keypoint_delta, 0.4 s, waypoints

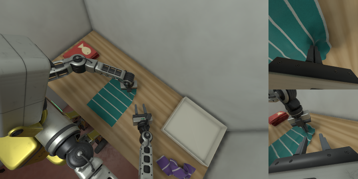R 93 759 166, -9 43 90, 100 1 9, 40. L 24 856 310, 4 100 1, 99 -4 10, 2. Base. Camera 1653, 7 94 35, 100 -8 0

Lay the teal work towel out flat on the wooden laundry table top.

R500500500 L423442493608458510606483510 B500500500
